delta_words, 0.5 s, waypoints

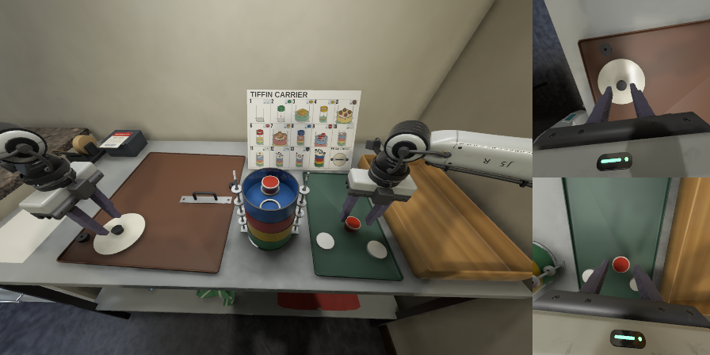R 258 442 277, 0 100 0, 99 0 -16, 60. L -434 433 258, 1 100 0, 5 0 100, 42. Base. Head 0 45. Camera 500, 0 71 71, 100 0 0

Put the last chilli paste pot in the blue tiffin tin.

R down 26 tipaway 0 L right 0 B500500500
